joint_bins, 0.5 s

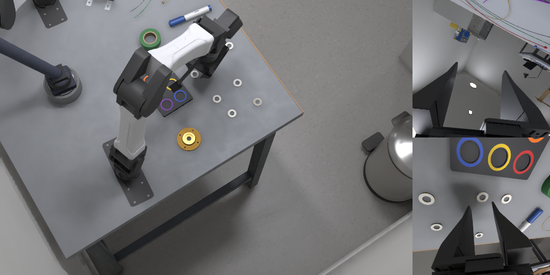R joints 23 16 102 54 77 -7, 347 -143 51, 3 25 -97, -51 84 20, 35. L joints -48 -58 167 10 27 -8, 280 324 109, 93 -29 -22, 22 93 -30, 75. Camera 34 -789 1574, 16 29 -95, 89 -45 1

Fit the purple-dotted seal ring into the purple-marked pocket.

161 150 108 136 166 108 119 128 128 128 128 128 128 255
